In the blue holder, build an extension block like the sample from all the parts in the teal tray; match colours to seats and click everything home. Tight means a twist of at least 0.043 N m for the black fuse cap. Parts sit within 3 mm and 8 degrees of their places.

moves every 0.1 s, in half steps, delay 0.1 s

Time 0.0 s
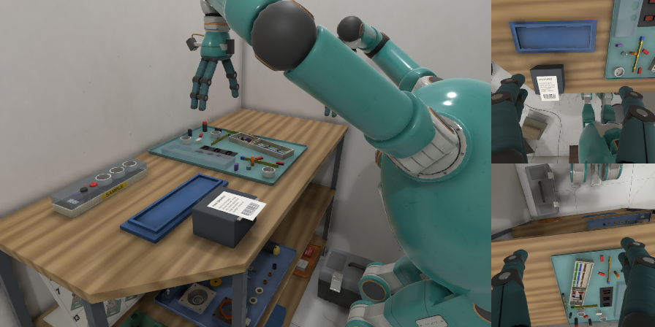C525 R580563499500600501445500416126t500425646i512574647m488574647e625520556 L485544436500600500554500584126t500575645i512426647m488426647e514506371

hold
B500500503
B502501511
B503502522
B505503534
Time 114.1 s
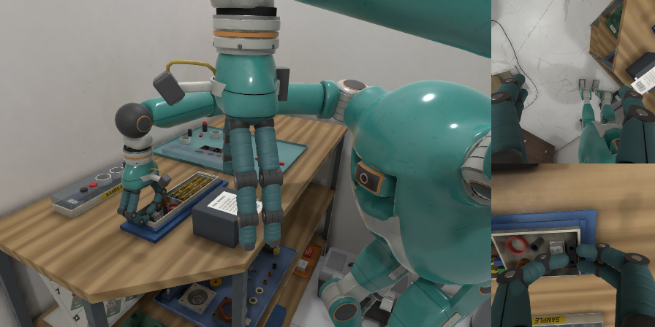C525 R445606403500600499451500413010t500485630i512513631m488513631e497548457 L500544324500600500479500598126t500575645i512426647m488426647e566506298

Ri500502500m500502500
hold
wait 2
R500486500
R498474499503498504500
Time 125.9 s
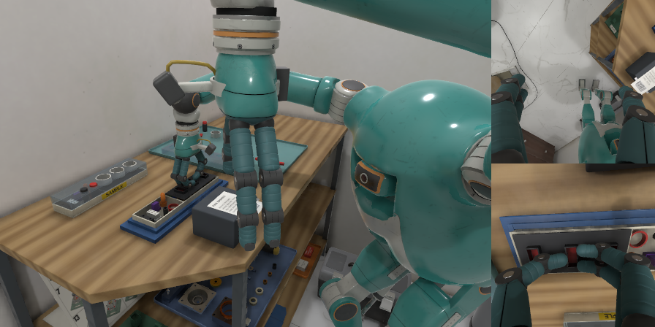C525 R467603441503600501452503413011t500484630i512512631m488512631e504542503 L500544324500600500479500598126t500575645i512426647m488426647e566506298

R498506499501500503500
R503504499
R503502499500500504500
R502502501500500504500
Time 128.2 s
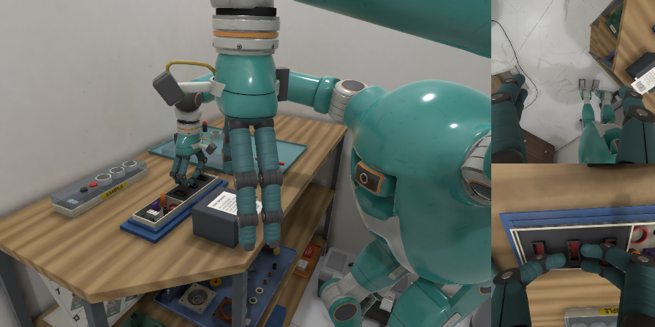C525 R466602443499600502451501413017t500483629i512517630m488517630e506541505 L500544324500600500479500598126t500575645i512426647m488426647e566506298

R494492600500538500500t500507497i500494498m500494498e542484562
R494496609500552500500t500500501i500499500m500500501e547484562
R493496611500560500500t500497502i500502501e549486559
R492498613500564500500i500503502
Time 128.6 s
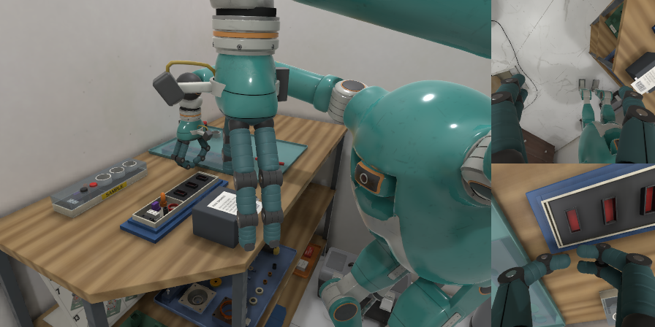C525 R465599463500600502430501429006t500488627i512512629m488512629e514538518 L500544324500600500479500598126t500575645i512426647m488426647e566506298

R490498612500566500500
R491500610500566500500
R493498611500564500500
R492498613500564500500
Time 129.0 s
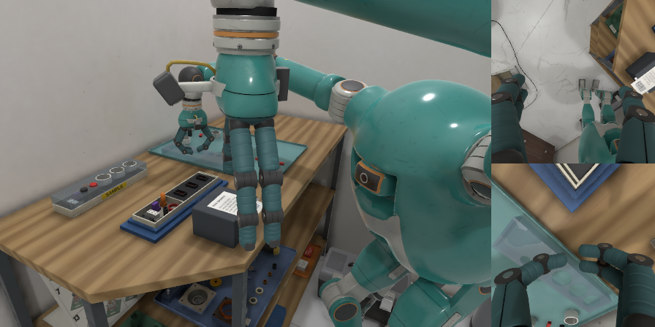C525 R463599490501600501403501476014t500484629i512515631m488515630e526536530 L500544324500600500479500598126t500575645i512426647m488426647e566506298

R492498613502564501500
R493498611502564501500
R493498611500564500500
R493498611500564500500
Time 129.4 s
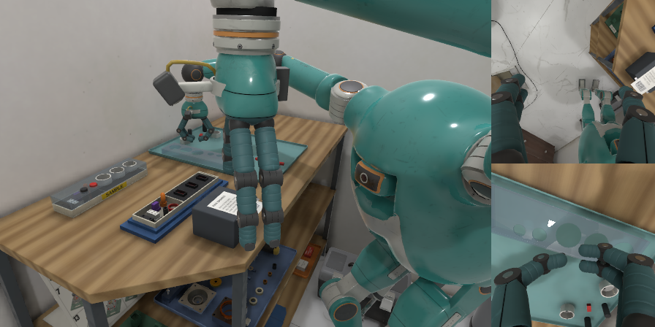C525 R461598514501600500403501524014t500484629i512515631m488515630e533536535 L500544324500600500479500598126t500575645i512426647m488426647e566506298

R493498611502564501500
R493498611502564501500
R493498611502564501500e491500495
R491498610502562501500
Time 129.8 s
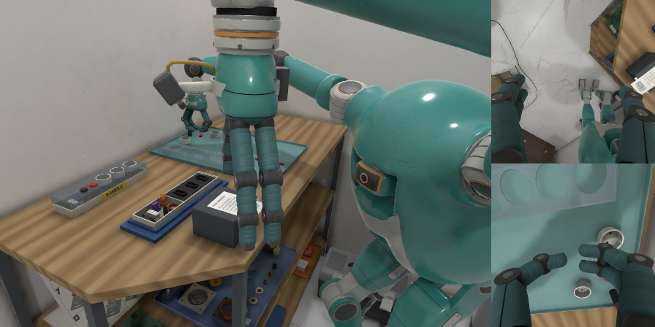C525 R460598535501600500422501562014t500484629i512515631m488515630e534537536 L500544324500600500479500598126t500575645i512426647m488426647e566506298

R491498605502552501500
R493504597502540501500
R496514579502524501500
R498526557502510501500
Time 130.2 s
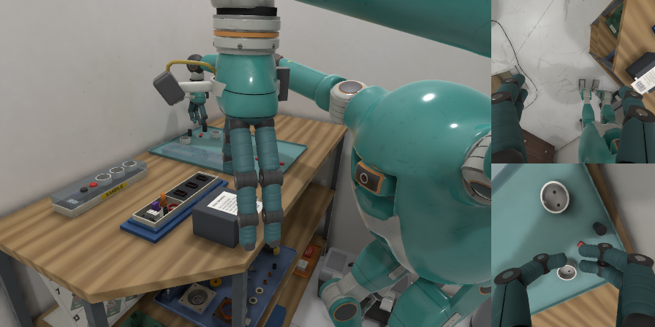C525 R458598557500600499451501587014t500484629i512515631m488515630e528539532 L500544324500600500479500598126t500575645i512426647m488426647e566506298

R498532530
R499532511
R499520502
hold
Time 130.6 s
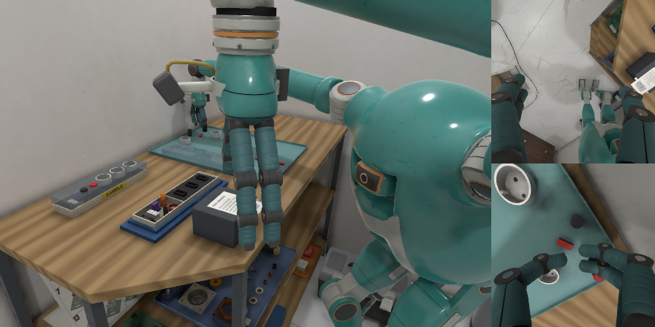C525 R458604565500600499456500590014t500484629i512515631m488515630e523545529 L500544324500600500479500598126t500575645i512426647m488426647e566506298

hold
R500500500
R500502500
R499512497
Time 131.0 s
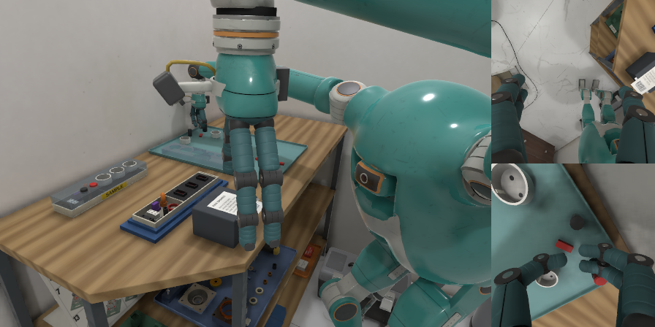C525 R458605565500600500455500589014t500484629i512515631m488515630e523545529 L500544324500600500479500598126t500575645i512426647m488426647e566506298

R500522496
R499526497
R498524499
R500520500
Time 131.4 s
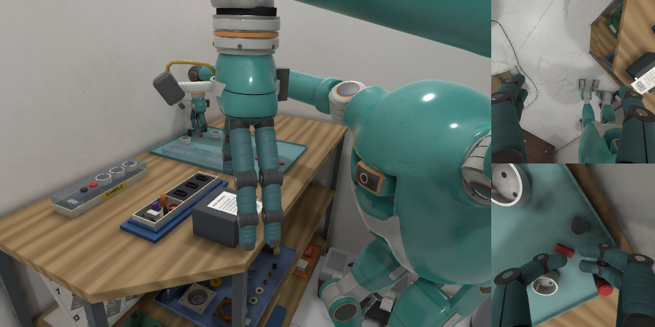C525 R458609565500600500455500589014t500484629i512515631m488515630e523546530 L500544324500600500479500598126t500575645i512426647m488426647e566506298

R500512500
R500508500
R500506500
hold
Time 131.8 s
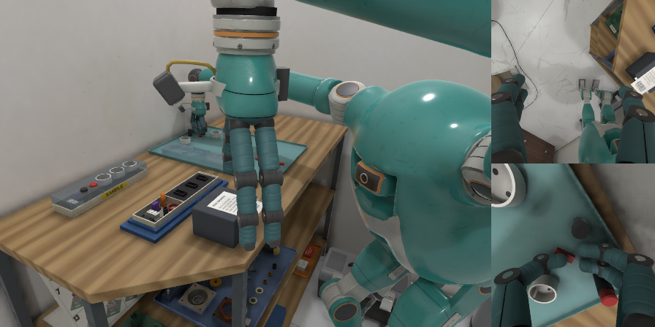C525 R458612564500600500455500589014t500484629i512515631m488515630e523548529 L500544324500600500479500598126t500575645i512426647m488426647e566506298

R500504500
R502504492
R504504484t500499502
R505502482
R506502480
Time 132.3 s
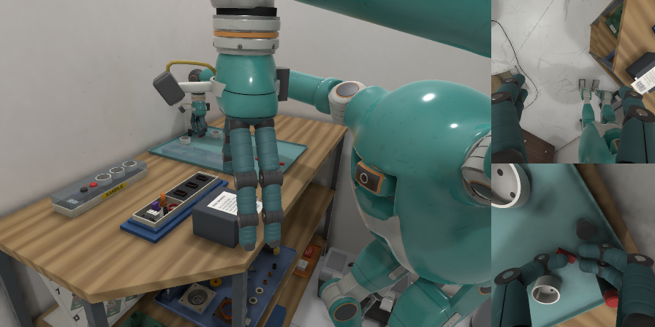C525 R458612563500600500455500590013t500485628i512515631m488515630e525547531 L500544324500600500479500598126t500575645i512426647m488426647e566506298

R506504480
R507504481t500498502
R507504481
R506504480t500497503
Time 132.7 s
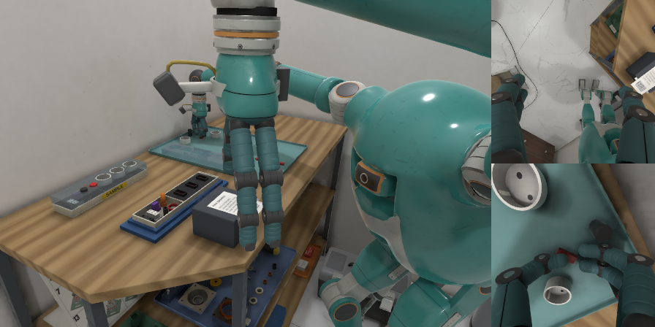C525 R459612559500600500455500590012t500485629i512515631m488515630e529544534 L500544324500600500479500598126t500575645i512426647m488426647e566506298

R506504480
R505504482
R504504488t500497503
R500502496t500497503
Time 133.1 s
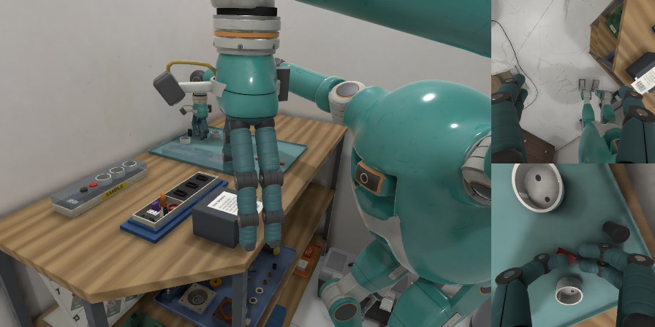C525 R461612555500600500455500590013t500485629i512515631m488515630e531542535 L500544324500600500479500598126t500575645i512426647m488426647e566506298

R500486500
R500470500
R500462500t500500499
R500466500500496500500t500501498
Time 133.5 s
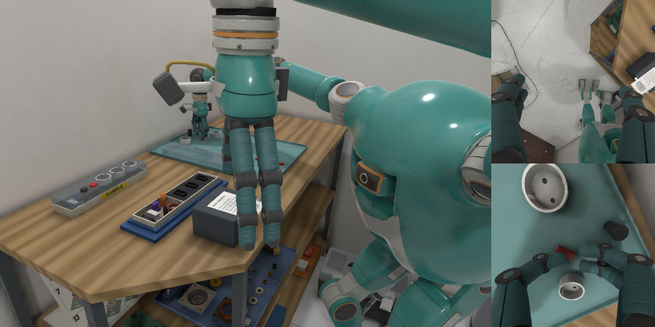C525 R461609554500600500455500589015t500482632i512515631m488515630e532541536 L500544324500600500479500598126t500575645i512426647m488426647e566506298

R500480496500474500500t500502498
R501492494500450500500
R504500493500436500500e504490502
R504504493501432498500
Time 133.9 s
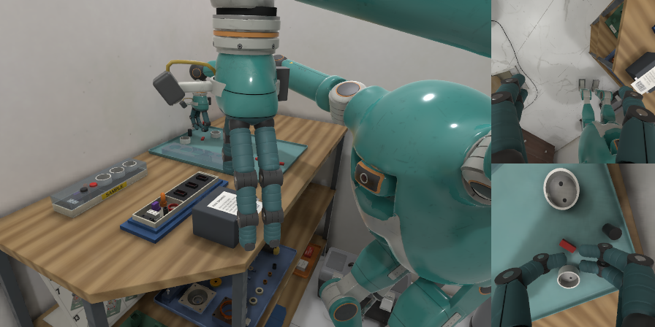C525 R461604554500600500439500579014t500484630i512515631m488515630e533540536 L500544324500600500479500598126t500575645i512426647m488426647e566506298

R502504492500434500500
R502506492500434500500
R504506493500434500500
R503508495501436498500
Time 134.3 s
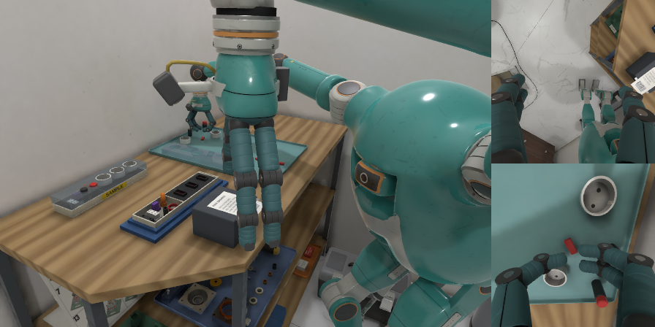C525 R461605552500600500409500541014t500484630i512515631m488515630e534539536 L500544324500600500479500598126t500575645i512426647m488426647e566505298

R502514496498454499500
R501520498498476499500
R502514501500490500500
hold
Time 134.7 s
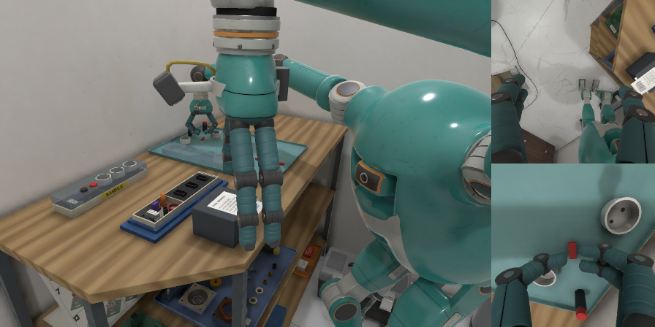C525 R462607551500600500400500508014t500484630i512515631m488515630e534540537 L500544324500600500479500598126t500575645i512426647m488426647e566506298

R500500500
hold
hold
R501504503500502500500
R502508505500504500500
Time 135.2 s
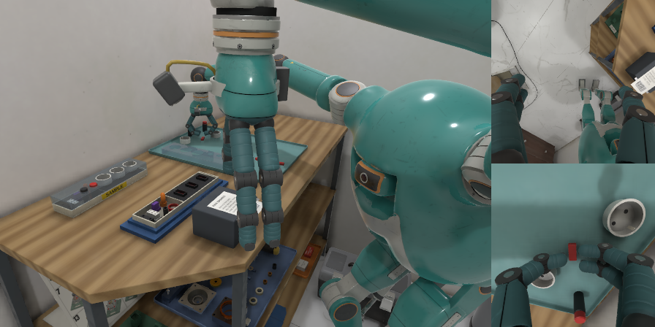C525 R462608551500600500400500506014t500484630i512515631m488515630e534540537 L500544324500600500479500598126t500575645i512426647m488426647e566505298

R502514505
R502518501
R501518498
R500514500
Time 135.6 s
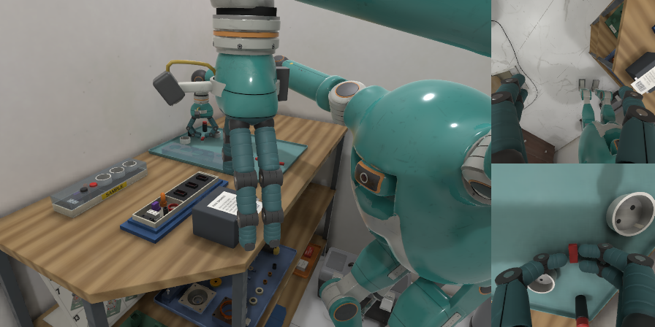C525 R462611552500600500400500508014t500484630i512515631m488515630e534540537 L500544324500600500479500598126t500575645i512426647m488426647e566505298

hold
hold
Rt500504500i500496500m500496500
Rt500505500i500495500m500495500
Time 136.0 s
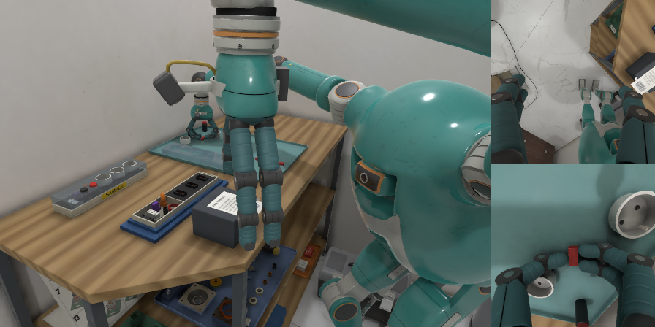C525 R462613552500600500400500508014t500484630i512515631m488515630e534541537 L500544324500600500479500598126t500575645i512426647m488426647e566505298

Ri500495500
Rt500499500i500498500m500498500
Rt500502497i500498498m500498498
Rt500503497
Rt500504498i500498499m500498499
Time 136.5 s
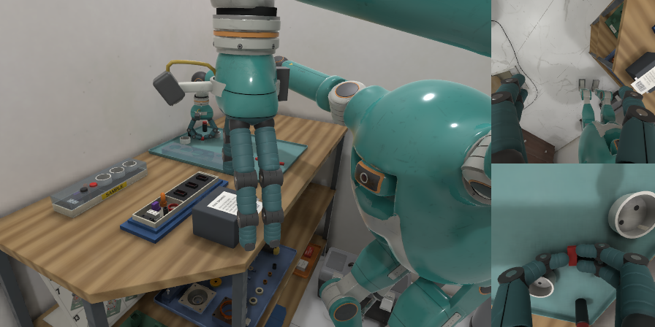C525 R462612552500600500400500508008t500486630i512511631m488511631e534541537 L500544324500600500479500598126t500575645i512426647m488426647e566505298

hold
Ri500498500m500498500
Rt500504498i500497499m500497499
hold
R500500500t500505497i500496498m500496498
R500486500
R499472497
